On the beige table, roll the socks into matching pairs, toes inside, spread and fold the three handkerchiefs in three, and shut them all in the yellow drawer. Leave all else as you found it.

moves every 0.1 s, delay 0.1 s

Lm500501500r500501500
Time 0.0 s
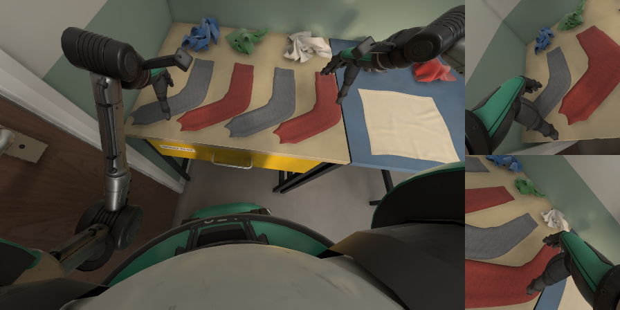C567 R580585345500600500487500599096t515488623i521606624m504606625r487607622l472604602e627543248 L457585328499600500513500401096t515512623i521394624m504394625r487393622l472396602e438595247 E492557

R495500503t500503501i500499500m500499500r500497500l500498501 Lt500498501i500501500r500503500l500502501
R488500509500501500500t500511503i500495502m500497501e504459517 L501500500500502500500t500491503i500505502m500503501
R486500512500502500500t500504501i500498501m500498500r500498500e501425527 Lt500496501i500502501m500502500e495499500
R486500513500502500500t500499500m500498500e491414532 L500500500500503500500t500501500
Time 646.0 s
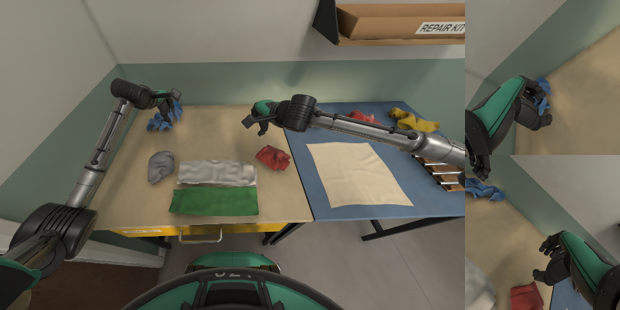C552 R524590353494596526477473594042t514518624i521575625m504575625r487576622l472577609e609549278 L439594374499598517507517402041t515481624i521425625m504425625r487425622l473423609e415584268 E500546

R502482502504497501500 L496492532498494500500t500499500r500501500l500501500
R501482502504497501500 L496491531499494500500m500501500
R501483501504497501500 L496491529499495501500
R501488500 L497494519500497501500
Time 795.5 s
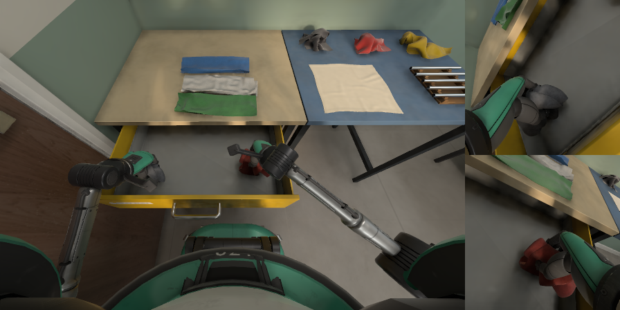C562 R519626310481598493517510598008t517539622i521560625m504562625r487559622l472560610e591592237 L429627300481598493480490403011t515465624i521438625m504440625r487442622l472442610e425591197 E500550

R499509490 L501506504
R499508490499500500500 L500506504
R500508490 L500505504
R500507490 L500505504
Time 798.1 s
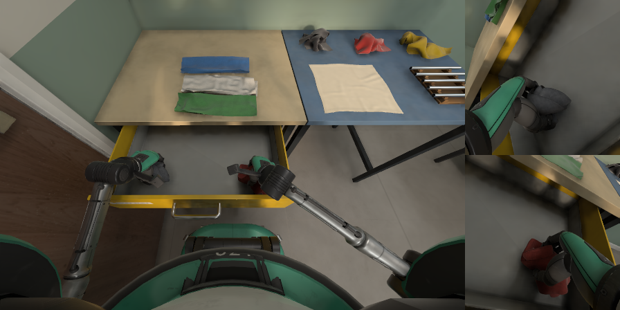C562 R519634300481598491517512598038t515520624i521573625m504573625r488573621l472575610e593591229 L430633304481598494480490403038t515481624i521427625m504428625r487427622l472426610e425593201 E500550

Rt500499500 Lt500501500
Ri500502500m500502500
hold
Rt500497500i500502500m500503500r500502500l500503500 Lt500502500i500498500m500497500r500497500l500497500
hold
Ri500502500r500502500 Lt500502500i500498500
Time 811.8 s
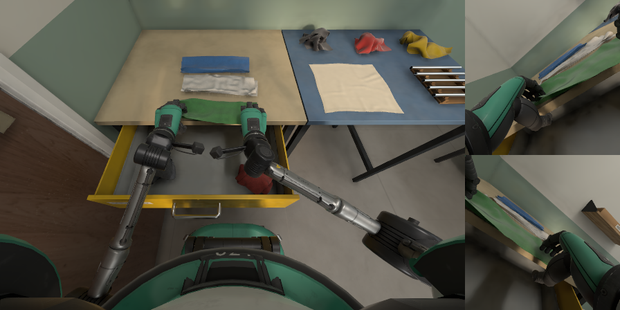C562 R513606339500581559500441581048t515516624i521579625m504580625r488578622l473579609e587591248 L458604341500581559500559419043t516481624i521423625m504422625r488423622l473421609e433599214 E500550

R500501495507500500500t500503500i500496500m500495500 L500501495507500500500t500498500i500503500m500504500r500502500l500502500e498497488
R500501495506500500500t500505500m500498500r500496500l500496500 L500501494507500500500t500494499i500505499m500503499r500503500l500503500e500497488
R500501496506500500500t500501500m500498500r500498500 L500501494506500500500t499501500i500502500m500501500r500501500l500501500e504498488
R500501496506500500500t500503500i500497500r500496500l500496500 L500500495506500500500t500498500m500501500r500504500l500503500e505498489
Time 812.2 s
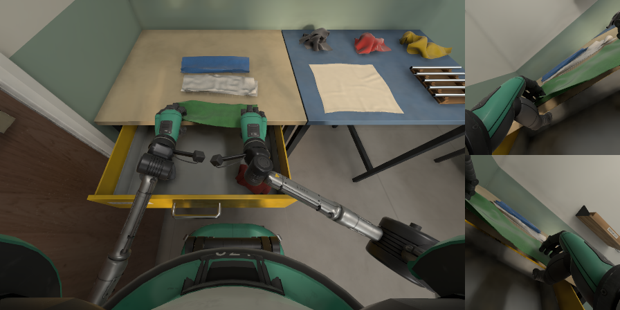C562 R513606337500575566500434575040t515521624i521575626m504576625r488574622l473575609e588591245 L458604339500575566500566425036t516477624i521427625m504426625r488427622l473425609e433598209 E500550

Rt501513498i500492499m500495499r500496500l500496500 Lt500490499i500505500m500503500l499503500e504498493
Rt499500500i500499500m500499500r500499500l500500501 Lt500500501i501500500m500500501r499500500l499500500
R500500500t500507498i500494499m500496499r500496500l500497500 Lt500503500m500501500r500498500l500498500
Rt499494501i500499500m500499500r500502500l500502500 Li500498500
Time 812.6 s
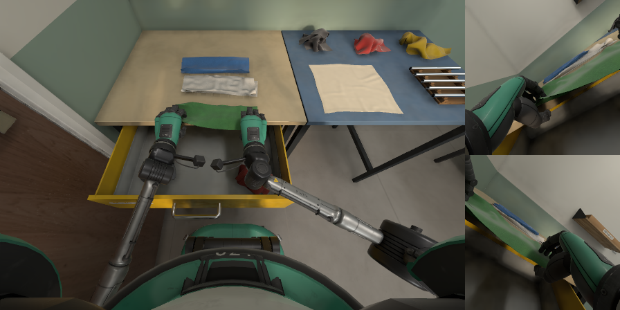C562 R513607337500572570500430572032t515526624i521573625m504574625r488571622l472573609e589592244 L458605338500572570500570428031t515474624i521429625m504427625r488429622l472427609e434597206 E500550

Ri500499500m500498500 Lt500503500
Rr500503500l500503500
hold
Rm500498500
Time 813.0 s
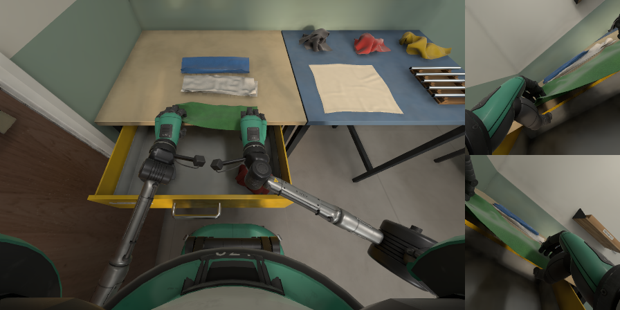C562 R513607337500572570500430572035t515522624i521572625m504573625r488573622l472574609e589592244 L458605338500572569500569428036t515478624i521428625m504427625r488428622l473426609e434597206 E500550

hold
R500501500 L500497500
R500502500 L500494500e491500503
Rm500497500 L500493500
L500495500t500503500i500498500m500498500r500497500l500497500
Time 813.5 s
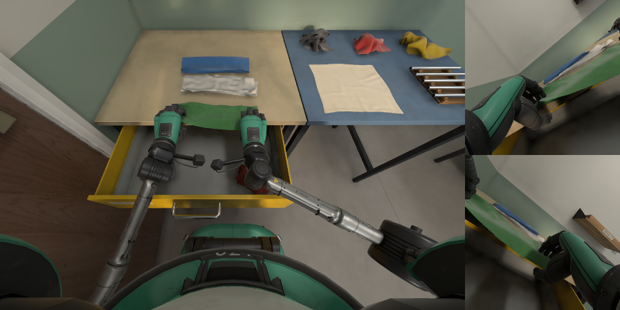C562 R513606337500572570500430572036t514522625i521573626m504573626r488573622l472574609e589592244 L458603338500572569500569428036t515478624i521428625m504427625r488428622l473426609e433597207 E500550

L500496502498500500500
Ri499498500 L500498503495500500500i500498500
Rm500496499 L500498505494500500500t500503500i500497500m500497500r500497500l500497500
L500499507493500500500m500498500l500498500
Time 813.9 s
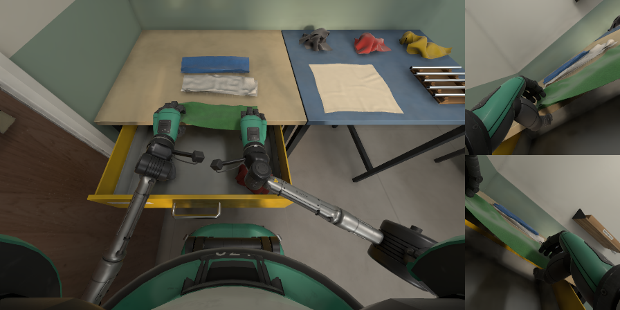C562 R513606336500572570500430572036t514522625i521572626m504573626r488573622l472574609e589592244 L458602339500575566500566425040t515481624i521426625m504426625r488425622l473423609e430597209 E500550

L500500508493500500500t500504500i500496500m500496500r500496500l500496500
Ri500498499m500496499 L500500507493500500500t500502500i500498500m500498500r500498500l500498500
L500499506493500500500t500505500i500496500m500495500r500496500l500496500
Ri501498499 L500499504493500500500
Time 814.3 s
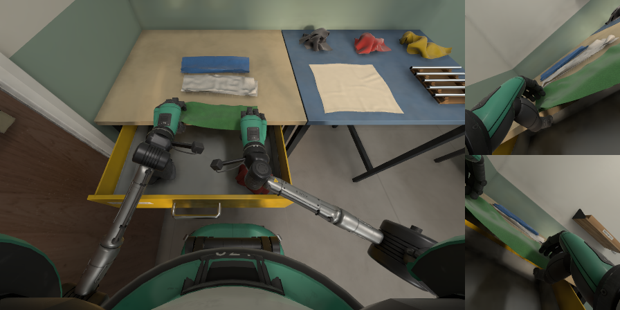C562 R513606337500572570500430572035t514522625i520572625m504573626r488573622l472574609e589592244 L458602341499581559500559419047t515484624i521422625m504422625r488421622l473419610e426597216 E500550

Rm500496499 L500502502
L501506501
Ri500499500m500495499 L500508500
L500507500t500498500i500501500m500502500r500501500l500501500
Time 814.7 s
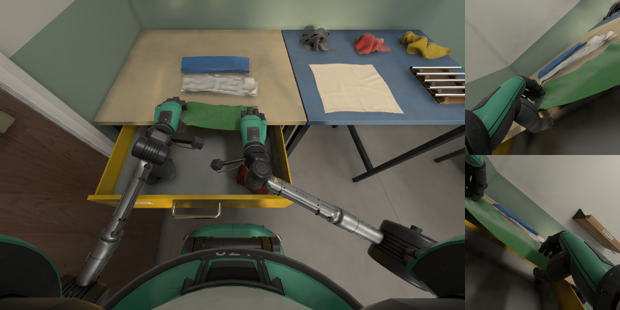C562 R513606337500572570500430572035t514522625i521571625m504573625r488573622l472574609e589592244 L458604342500584555500555416054t515488624i521419625m504418625r488419622l473416609e425597219 E500550

L500505499501501500500t500494500i500502500m500501500r500505500l500506500
Ri500499501 L501503498503501500500t500497500r500502500l499500500
Rm501495499 L500502497505500500500t500497500r500504500l499504500
L500502497505500500500t501491499i500506500m500504500r500503500l500503500
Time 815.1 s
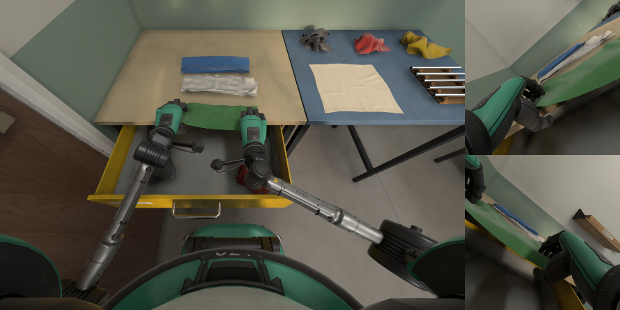C562 R513606337500572570500430572035t514522625i521572626m504573625r488573622l472574609e589592244 L458605342500582557500557418050t515484624i521420625m504418625r488422622l473419610e425597218 E500550

R501503499 L500501496505500500500t500498500i500504500m500504500r500502500l500503500
R500503499 L500501496505500500500t500498500i500505500m500505500r500502500l500502500
R500503499 L500501495506499500500i500504500m500505500
R500502499i500499499 L500501494506499500500t500498500i500505500m500505500r500503500l500503500
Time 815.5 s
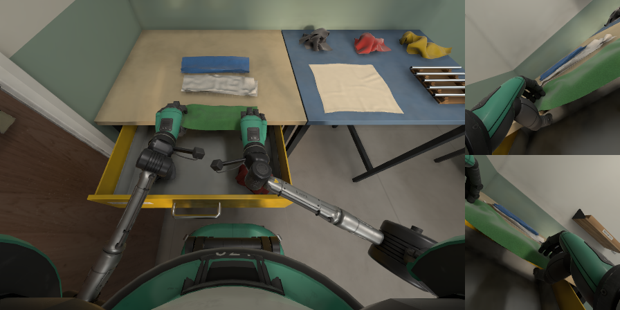C562 R513606336500571570500430571035t515522625i521572626m505572625r488573622l472574609e589592244 L458605340500577564500564423042t515480624i521423625m504422625r488425622l472423610e428597213 E500550

R500502498 L500501493505500500500m500505500
R500502498i499499499 L500501493505500500500t500495499m500502499r500504500l500504500
Rm499495499 Lt501484497i500509499m500504499r500504500l500504500
Lt502477494i500513497m500507498
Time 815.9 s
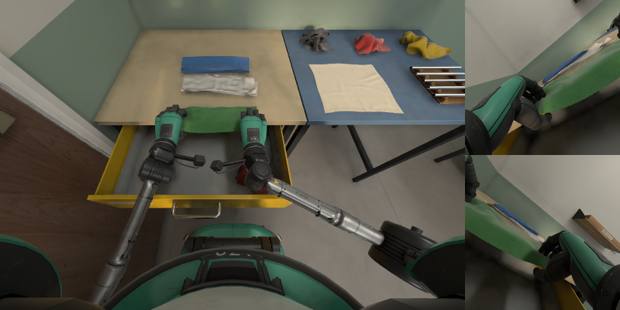C562 R513606336500572570500430572035t515522625i521572625m505572625r488573622l472574609e589592243 L458605338500572569500569428035t515476624i521426625m504426625r488428622l472426610e433597207 E500550

Ri500499500 Lt501483496i500511498m500506499r500503500l500503500
Lt500496499r500504500l500504500
Rm500495498 Lt499505503i500505500r500505500l500504500
Lt499509504i500503500m500502501l500504500
